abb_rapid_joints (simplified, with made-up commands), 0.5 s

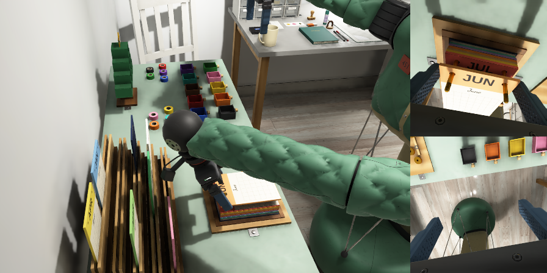R joints 107 52 -78 120 -68 106 -108, 608 -206 313, 0 0 -100, 0 -100 0, 110. L joints 95 36 -99 82 -68 103 -137, 823 201 63, -43 3 -90, -8 -100 0, 104. Torso joints 524. Camera 1006 752 684, -19 -76 -62, -97 24 1
T_ROB_R: MoveAbsJ [106.7,52.1,-78.2,119.7,-68.5,105.9,-108.3], v10, fine, tool0;
T_ROB_R: g_MoveTo 110.0;
T_ROB_L: MoveAbsJ [95.4,35.6,-99.2,82.3,-68.2,103.2,-137.2], v10, fine, tool0;
T_ROB_L: g_MoveTo 104.3;
Set_torso [524.3];

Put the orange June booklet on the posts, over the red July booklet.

T_ROB_R: MoveAbsJ [106.7,52.1,-78.1,119.6,-68.4,106.0,-108.3], v10, fine, tool0;
T_ROB_L: MoveAbsJ [95.1,35.6,-99.8,82.3,-68.5,102.1,-137.4], v30, fine, tool0;
T_ROB_L: g_MoveTo 100.0;
Set_torso [523.4];
